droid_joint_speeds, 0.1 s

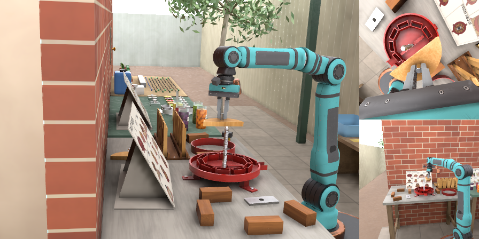R joints -16 0 89 5 87 135, 641 181 234, 5 10 -99, 87 -49 0, 13. Camera 1168 1720 594, -22 -95 -23, -98 22 4

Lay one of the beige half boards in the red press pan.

[-0.06, 0.01, 0.44, 0.00, -0.45, 0.03, 1.00]
